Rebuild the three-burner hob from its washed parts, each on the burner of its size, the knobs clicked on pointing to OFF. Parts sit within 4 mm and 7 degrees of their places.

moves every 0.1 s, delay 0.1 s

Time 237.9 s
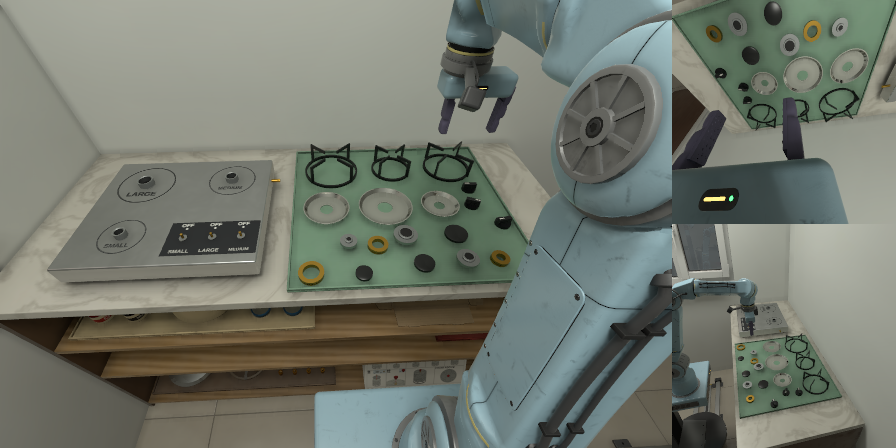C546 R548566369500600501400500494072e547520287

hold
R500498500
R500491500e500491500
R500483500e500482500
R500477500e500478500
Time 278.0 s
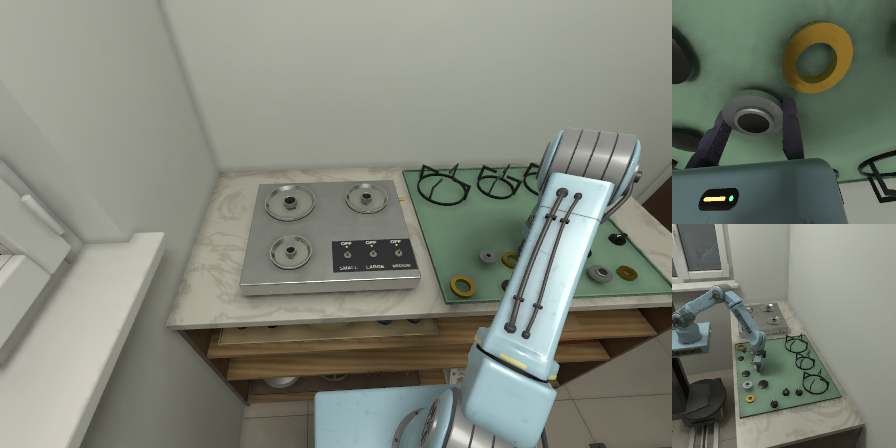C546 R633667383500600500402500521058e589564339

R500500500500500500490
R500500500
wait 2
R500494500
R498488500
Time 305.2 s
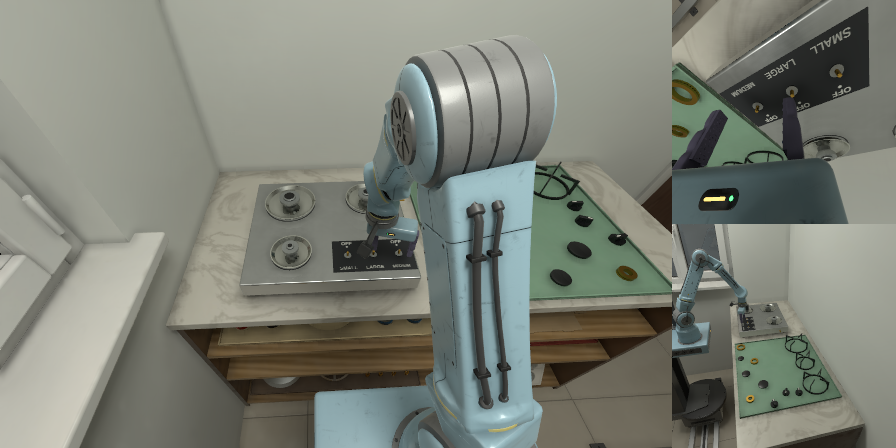C546 R528640364500600500403500525070e526529309

R552509494500507500500
R551510494500507499500
R551512494500508499500
R550515495500508500500
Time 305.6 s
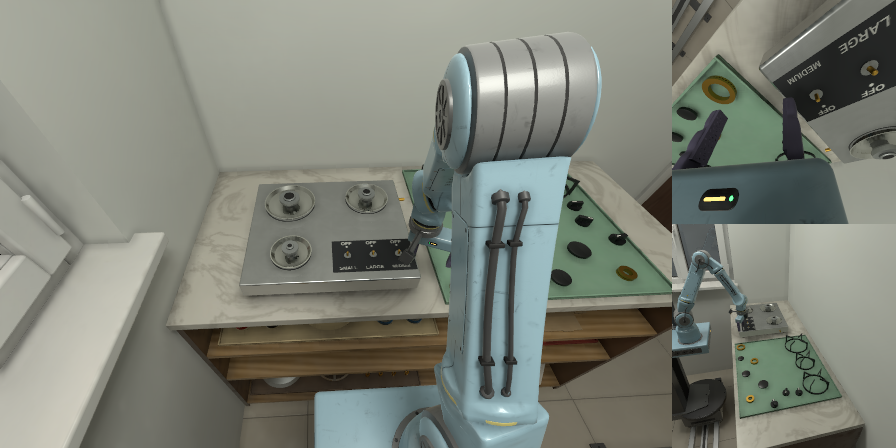C546 R551644361500600500407500536070e536529312

R548519495500507500500
R543522495500505500500
R532523496500503500500
R520522498500502500500
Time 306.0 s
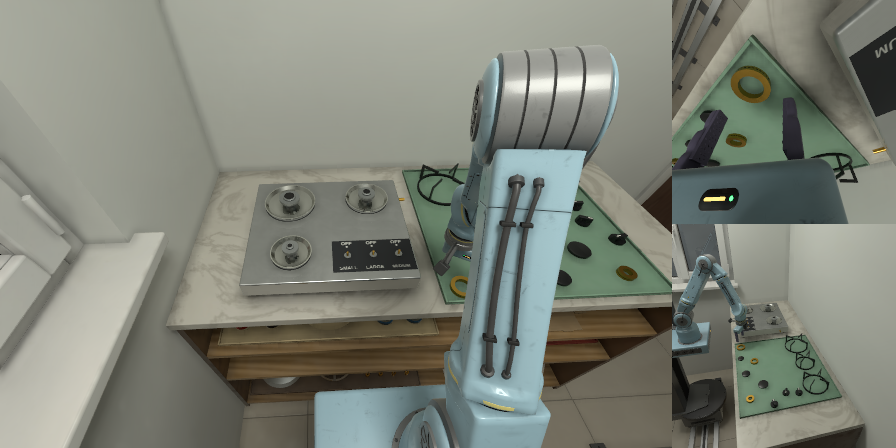C546 R571653359500600500410500544070e547533319

R508515499
R502506499
hold
hold
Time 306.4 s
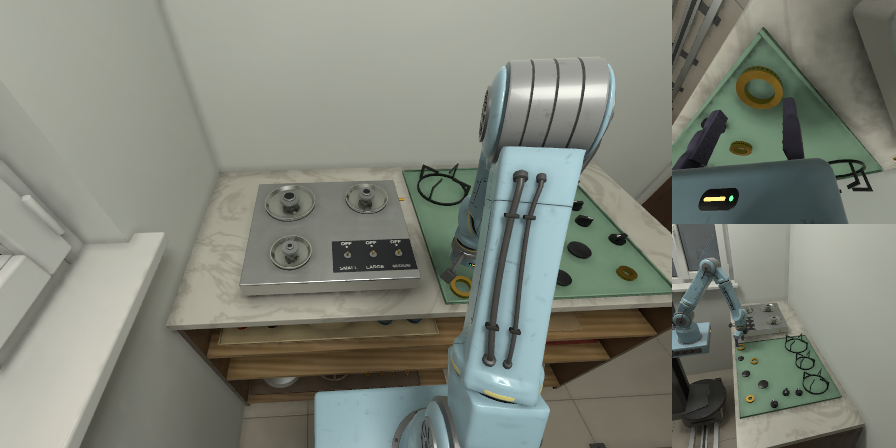C546 R575658358499600500411500545070e553537324

hold
hold
R500506501
R500513501
R500518501
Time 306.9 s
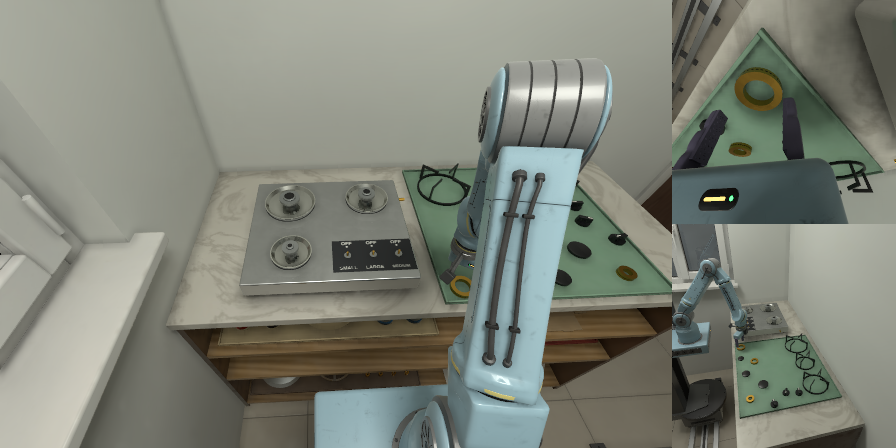C546 R575660359500600500411500545070e553538325

R500519500
R500516500
R500511500500500500460
R501506499500500499460
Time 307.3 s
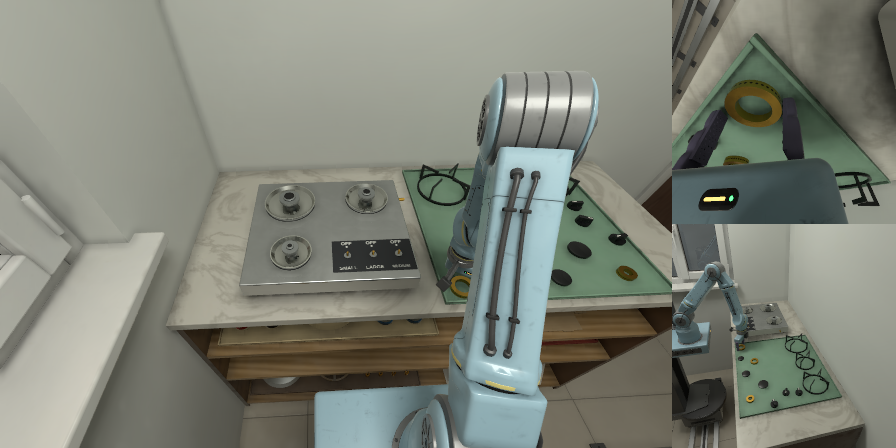C546 R575668359500600500411500545070e556542330

R502502499500500500460
R501500500500500500460
R501500500500500500490
R500500500500500500490
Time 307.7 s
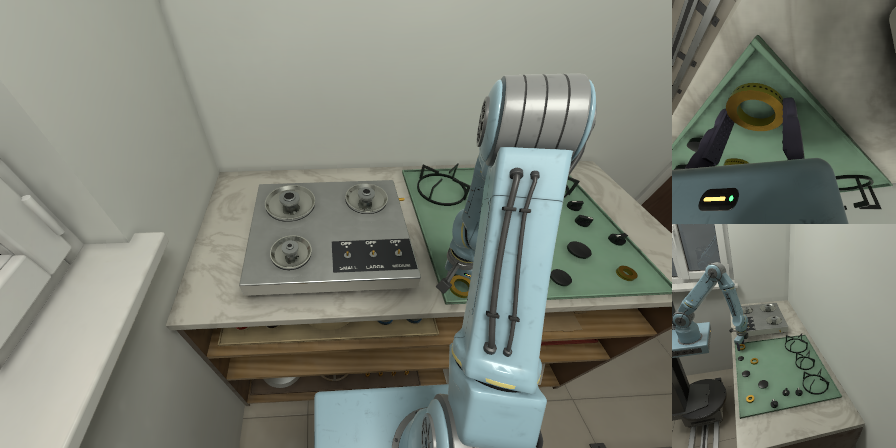C546 R575669358500600500411500545058e556543332

R500500500500500500490
hold
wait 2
R500494500
R499487500
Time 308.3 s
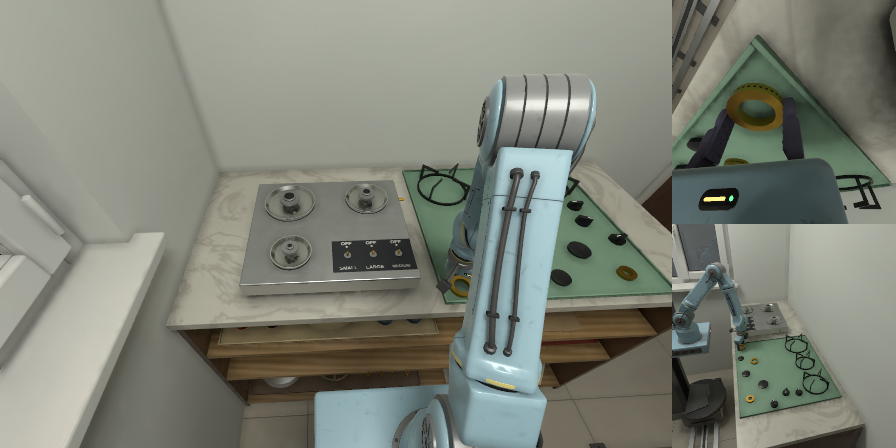C546 R575668358500600500411500545058e557543331

R496478502
R490472505500499500500
R478468511500496500500
R468468516500493500500
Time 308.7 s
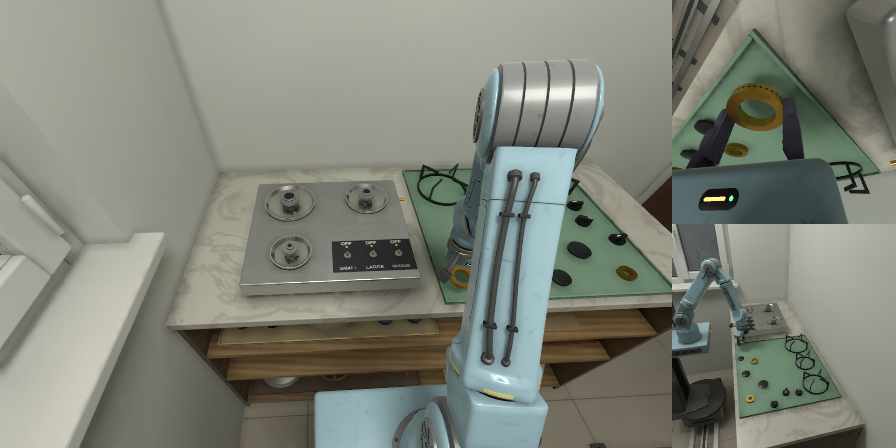C546 R572658360500600500410500544058e552538326

R461472520500490500500
R458476520500489500500
R456480521500488500500
R456482522500488500500
